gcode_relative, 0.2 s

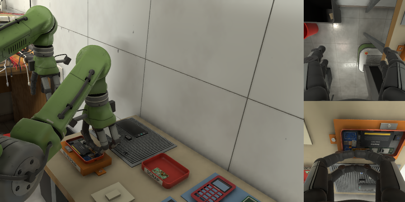R 451 4 774, 11 -1 -99, -4 100 -2, 0, tips 18 -6 130, 18 6 130, -18 6 130, -18 -6 130. L 421 299 826, 0 0 -100, 0 -100 0, 126, tips 18 74 147, 18 -74 147, -18 -74 147, -18 74 147. Base. Camera 103 -520 1205, 65 65 -40, 73 -67 10

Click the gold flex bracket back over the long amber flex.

T1 G91 G1 X-0.1 Y0.2 Z-2.6
T2 G91 G1 X-0.3 Y0.0 Z0.2
